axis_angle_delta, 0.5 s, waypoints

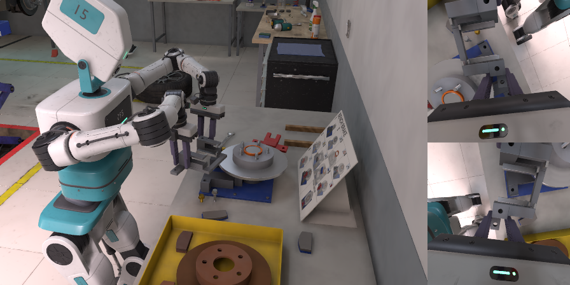R 327 90 162, 3 10 -99, 95 -30 0, 36. L 380 256 162, -3 -10 -99, -95 31 0, 36. Base. Camera 679 -1117 909, -17 87 -47, 98 19 0

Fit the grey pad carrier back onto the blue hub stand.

right position: 0.0 0.0 0.2; rotation: -0.83 -0.50 0.25 0.4; gripper: 2.6
left position: 0.0 -0.1 0.2; rotation: 0.71 -0.70 -0.08 0.5; gripper: 0.0
base: 0.0 0.0 11.8
